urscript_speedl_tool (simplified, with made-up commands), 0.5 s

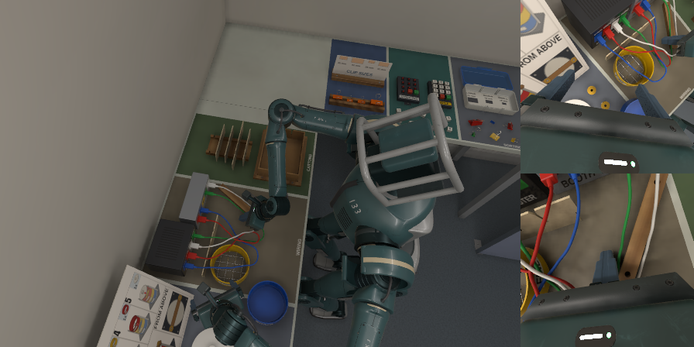R -14 1205 507, -54 83 14, 24 0 97, 0. L -91 1052 208, -28 81 51, 88 1 47, 110. Base. Camera 1221, 3 87 50, 100 -4 0

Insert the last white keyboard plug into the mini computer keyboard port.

right: speedl(in_tool([-0.008, 0.071, -0.003, 0.00, 0.00, 0.00]), a=5)
right: rq_move(255)
left: speedl(in_tool([0.000, 0.000, 0.000, 0.00, 0.00, 0.00]), a=5)
left: rq_move(0)
set_base([0.000, 0.000, 0.000])
